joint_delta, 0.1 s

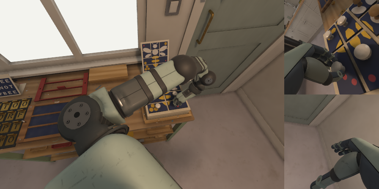R joints 153 -12 -61 123 -57 -9 -17, 430 -357 359, 0 0 -100, 100 0 0, 81, tips 13 -10 103, 18 89 104, 3 90 105, -11 90 102. L joints 98 -13 -18 49 -69 -78 -130, 474 142 103, -1 -2 -100, 94 -33 0, 21, tips 16 -22 104, 20 -56 105, 4 -56 105, -9 -36 47. Torso joints 795. Base. Head 47 58. Camera 102 50 713, 36 38 -85, 73 -69 0

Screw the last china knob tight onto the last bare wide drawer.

R499501500499500500500500 L498499503497504496501486t499492498i500503499m501505498r500501500 B500500500 E500500
